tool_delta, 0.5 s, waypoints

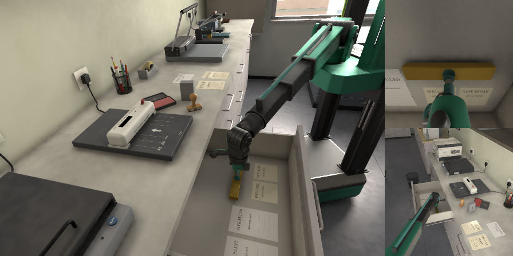R 120 671 610, 0 100 0, 6 0 100, 0. Camera 692, -4 57 82, 100 8 0

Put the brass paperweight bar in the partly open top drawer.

R500500504500500500540
